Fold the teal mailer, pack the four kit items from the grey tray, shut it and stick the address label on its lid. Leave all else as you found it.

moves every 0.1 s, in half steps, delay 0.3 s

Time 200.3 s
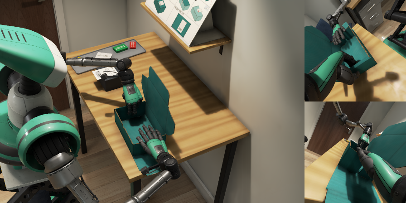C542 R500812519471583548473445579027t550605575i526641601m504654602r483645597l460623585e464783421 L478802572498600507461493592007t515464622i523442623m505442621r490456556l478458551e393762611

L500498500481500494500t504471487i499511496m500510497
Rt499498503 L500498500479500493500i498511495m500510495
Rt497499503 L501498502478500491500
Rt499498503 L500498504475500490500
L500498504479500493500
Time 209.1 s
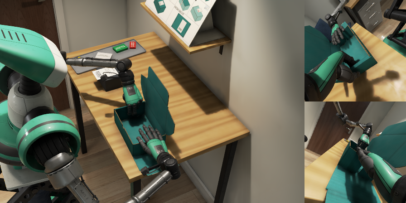C542 R500812519471583548473445579027t551605574i526641601m504654602r483645597l461623585e464783421 L479803572499600508462493592004t515465624i522446624m505446623r490457554l478459552e393762612

Rt498499503l499496504 L501496506477498494500t505464482
Rt497499502l499495505 L500496509474498493500l501500500
Rt500499502 L500498509474498493500r500501499
Rl498498501 L500498509477496494500
hold
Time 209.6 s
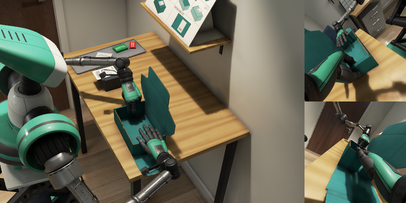C542 R500812519472583548473445579027t551605575i526641600m504654602r483645597l461623585e464783420 L478801571504600493462508592004t515466625i521447623m506447622r490456557l478458551e389763612

Rt500498503l499500501
hold
hold
Rt500498503l499498502
Rl500497503
